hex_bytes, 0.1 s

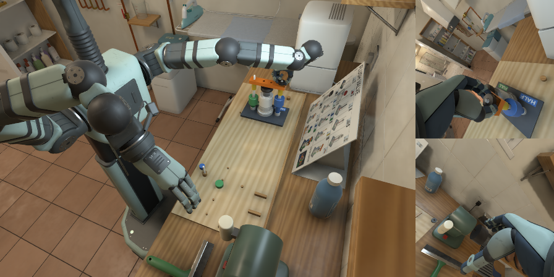R -107 466 279, 0 100 0, 82 0 -57, 81, tips 13 -10 103, 18 89 104, 3 90 105, -11 90 102. L 242 676 882, 0 100 -1, 72 0 -70, 21, tips 14 -23 104, 20 -56 105, 5 -57 105, -8 -34 54. Base. Camera 883, -7 75 66, 100 9 0

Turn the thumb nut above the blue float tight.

8008008008008008000008008008008008008008008008008008008007FF7FC7FD802807A4EEFA8027E07EF8038157FE80080D7FD800800800800800800
